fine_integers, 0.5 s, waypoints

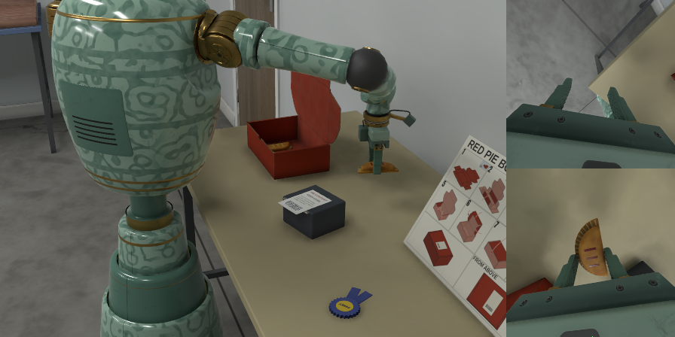R 347 -500 885, 2 -1 -100, -87 -50 -1, 49. L 572 277 947, 0 1 -100, -27 -96 -1, 67. Base. Camera -1201 -994 1638, 79 44 -43, 48 -88 -2
34704,-50016,88537,27193,-15684,318,4890,57208,27697,94705,-31050,4200,88,6693,0,0,0

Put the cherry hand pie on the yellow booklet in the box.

32262,-38243,91553,28000,-14243,284,4738,57195,27704,94710,-31053,4200,81,6693,8,7,4
